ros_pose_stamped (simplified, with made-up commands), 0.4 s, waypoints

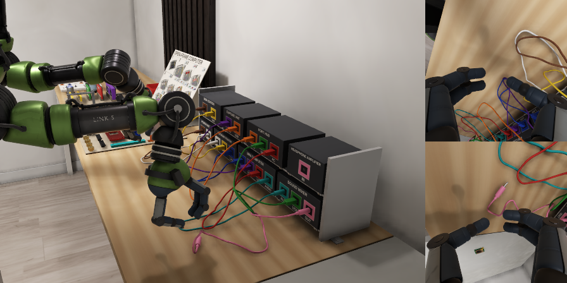R 362 -325 858, 32 -14 -94, 92 27 27, 20, tips 0 -19 130, 12 19 131, -12 18 131. L 383 110 896, 2 -3 -100, 87 49 0, 32, tips 0 25 130, 12 -24 131, -12 -24 131. Base. Camera 114 -978 1305, 39 85 -36, 91 -42 0
right_pose: {position: {x: 0.3625, y: -0.3252, z: 0.8583}, orientation: {x: 0.604, y: 0.777, z: 0.043, w: 0.170}}
right_gripper: {position: 0.0204}
right_thumb: {thumb_x: 0.0000, thumb_y: -0.0191, thumb_z: 0.1298}
right_index: {index_x: 0.0115, index_y: 0.0186, index_z: 0.1307}
right_middle: {middle_x: -0.0115, middle_y: 0.0182, middle_z: 0.1308}
left_pose: {position: {x: 0.3832, y: 0.1101, z: 0.8958}, orientation: {x: 0.504, y: 0.864, z: -0.006, w: 0.014}}
left_gripper: {position: 0.0319}
left_thumb: {thumb_x: 0.0000, thumb_y: 0.0250, thumb_z: 0.1299}
left_index: {index_x: 0.0115, index_y: -0.0244, index_z: 0.1308}
left_middle: {middle_x: -0.0115, middle_y: -0.0236, middle_z: 0.1310}
base: {forward: 0.0000, left: 0.0000, turn_left: 0.000}

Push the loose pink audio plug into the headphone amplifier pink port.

right_pose: {position: {x: 0.3695, y: -0.3202, z: 0.8620}, orientation: {x: 0.351, y: 0.934, z: -0.009, w: 0.064}}
right_gripper: {position: 0.0209}
right_thumb: {thumb_x: 0.0000, thumb_y: -0.0195, thumb_z: 0.1301}
right_index: {index_x: 0.0115, index_y: 0.0190, index_z: 0.1309}
right_middle: {middle_x: -0.0115, middle_y: 0.0181, middle_z: 0.1309}
left_pose: {position: {x: 0.3834, y: 0.1101, z: 0.8957}, orientation: {x: 0.504, y: 0.864, z: -0.007, w: 0.014}}
left_gripper: {position: 0.0321}
left_thumb: {thumb_x: 0.0000, thumb_y: 0.0251, thumb_z: 0.1299}
left_index: {index_x: 0.0115, index_y: -0.0245, index_z: 0.1307}
left_middle: {middle_x: -0.0115, middle_y: -0.0238, middle_z: 0.1309}
base: {forward: 0.0000, left: 0.0001, turn_left: 0.000}
